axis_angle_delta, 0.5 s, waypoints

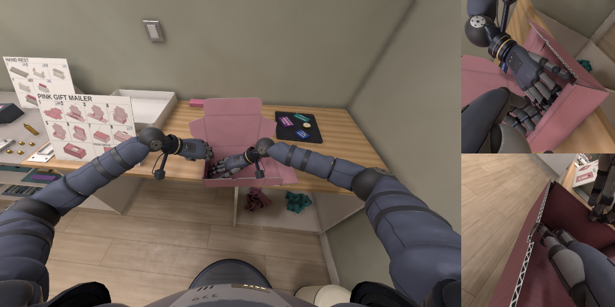R 505 -12 784, 1 5 -100, 8 100 5, 30, tips 56 104 75, 27 143 97, 4 154 101, -18 145 97, -39 121 88. L 530 124 882, 43 1 -90, -3 100 -1, 37, tips 15 -22 124, 21 -75 126, 4 -72 124, -13 -72 121, -28 -75 110. Base. Head 0 49. Camera 125 -2 1374, 66 0 -75, 0 -100 0

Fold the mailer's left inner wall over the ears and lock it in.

right position: -0.1 -0.2 -0.9; rotation: -0.95 0.32 0.06 3.1; gripper: 1.5; thumb: -0.1 0.0 0.0; index: 0.0 0.0 0.0; middle: 0.1 -1.5 1.4; ring: 0.0 0.0 0.0; little: -0.1 0.1 -0.2
left position: 0.2 0.3 0.3; rotation: 0.73 0.65 0.20 0.9; gripper: 3.4; thumb: 0.0 0.0 0.0; index: -0.1 0.7 -0.1; middle: 0.1 0.0 0.2; little: 0.0 0.0 0.0
